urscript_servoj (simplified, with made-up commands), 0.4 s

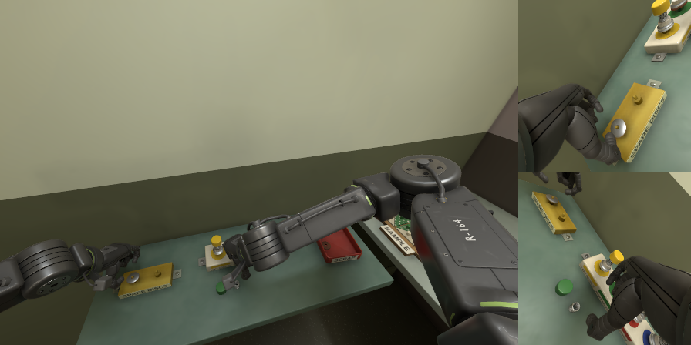R joints 93 37 -111 128 42 -64 84, 439 -47 831, 0 0 -100, 93 38 0, 32, tips 13 5 99, 13 63 92, 5 36 62, -8 34 55, -18 33 50. L joints 84 65 -101 116 56 -46 42, 504 218 817, 0 0 -100, -92 40 0, 23, tips 13 -14 90, 14 -64 92, 5 -37 62, -8 -34 55, -18 -33 50. Torso joints 630. Base. Camera 139 -23 1319, 80 -22 -56, -27 -96 0
right: servoj([1.6297, 0.6514, -1.9338, 2.2324, 0.7303, -1.1239, 1.4581])
right: rq_move(152)
right: set_thumb([0.013, 0.005, 0.099])
right: set_index([0.013, 0.063, 0.092])
right: set_middle([0.005, 0.036, 0.062])
right: set_ring([-0.008, 0.034, 0.055])
right: set_little([-0.018, 0.033, 0.050])
left: servoj([1.4691, 1.1293, -1.7691, 2.0303, 0.9713, -0.7964, 0.7340])
left: rq_move(181)
left: set_thumb([0.013, -0.014, 0.090])
left: set_index([0.014, -0.064, 0.092])
left: set_middle([0.005, -0.037, 0.062])
left: set_ring([-0.008, -0.034, 0.055])
left: set_little([-0.018, -0.033, 0.050])
set_torso([0.630])
set_base([0.000, 0.000, 0.0000])

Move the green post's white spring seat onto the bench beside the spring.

right: servoj([1.7170, 0.6740, -1.9246, 2.1227, 0.8798, -1.0302, 1.3164])
right: rq_move(188)
right: set_thumb([0.013, 0.014, 0.092])
right: set_index([0.014, 0.060, 0.092])
right: set_middle([0.005, 0.036, 0.063])
right: set_little([-0.017, 0.033, 0.049])
left: servoj([1.4797, 1.1326, -1.7655, 2.0356, 0.9850, -0.8054, 0.7275])
left: rq_move(180)
left: set_thumb([0.013, -0.014, 0.091])
left: set_index([0.013, -0.064, 0.092])
set_torso([0.625])
set_base([0.000, 0.000, 0.0001])
